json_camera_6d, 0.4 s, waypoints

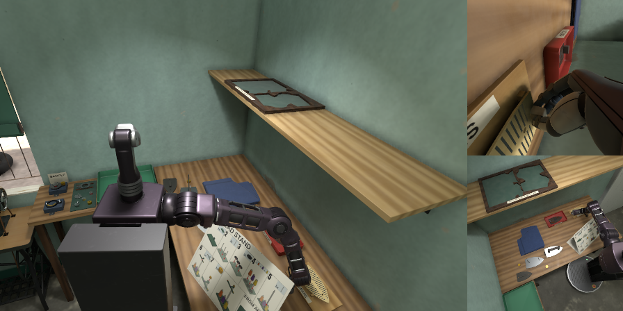R 308 508 1174, 58 49 65, -43 -50 75, 9, tips 13 28 104, 21 49 106, 6 49 105, -8 34 51, -17 33 46. Base. Camera 1048, 8 -85 -51
{"arm": {"position": [0.308, 0.508, 1.174], "rotation": [-0.693, 0.717, 0.080, -0.428, -0.497, 0.755], "gripper": 0.009, "thumb": [0.013, 0.028, 0.104], "index": [0.021, 0.049, 0.106], "middle": [0.006, 0.049, 0.105], "ring": [-0.008, 0.034, 0.051], "little": [-0.017, 0.033, 0.046]}, "base": [0.000, 0.000, 0.000]}

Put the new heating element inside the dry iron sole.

{"arm": {"position": [0.309, 0.501, 1.169], "rotation": [-0.693, 0.717, 0.079, -0.428, -0.497, 0.755], "gripper": 0.000, "thumb": [0.015, 0.048, 0.096], "index": [0.018, 0.037, 0.102], "middle": [0.004, 0.041, 0.101], "ring": [-0.008, 0.033, 0.049], "little": [-0.017, 0.033, 0.044]}, "base": [0.000, 0.000, 0.000]}
